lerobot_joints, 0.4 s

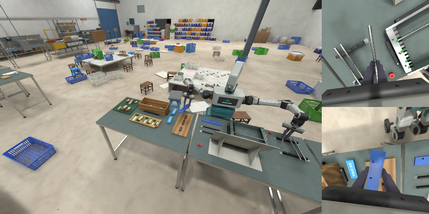R joints 63 122 -37 131 -65 95 -140, 236 -450 123, 14 -6 -99, 38 93 0, 49. L joints 127 69 -113 84 -80 104 -13, 443 481 107, 0 1 -100, -43 -90 -1, 11. Torso joints 260. Base. Camera 1478 -373 1007, -76 -25 -59, -31 95 -1
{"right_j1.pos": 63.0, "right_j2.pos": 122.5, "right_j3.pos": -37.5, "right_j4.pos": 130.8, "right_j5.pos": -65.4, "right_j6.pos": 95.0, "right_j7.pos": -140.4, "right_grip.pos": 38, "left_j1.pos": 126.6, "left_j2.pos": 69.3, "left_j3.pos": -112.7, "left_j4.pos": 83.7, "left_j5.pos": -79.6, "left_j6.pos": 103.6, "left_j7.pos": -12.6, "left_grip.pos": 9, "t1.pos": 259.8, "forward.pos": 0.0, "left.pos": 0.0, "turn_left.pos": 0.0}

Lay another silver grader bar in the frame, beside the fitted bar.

{"right_j1.pos": 63.1, "right_j2.pos": 122.5, "right_j3.pos": -37.6, "right_j4.pos": 130.8, "right_j5.pos": -65.4, "right_j6.pos": 95.0, "right_j7.pos": -140.5, "right_grip.pos": 30, "left_j1.pos": 126.7, "left_j2.pos": 65.0, "left_j3.pos": -110.3, "left_j4.pos": 101.9, "left_j5.pos": -73.3, "left_j6.pos": 101.3, "left_j7.pos": -21.3, "left_grip.pos": 0, "t1.pos": 260.0, "forward.pos": -0.2, "left.pos": 0.0, "turn_left.pos": 0.0}
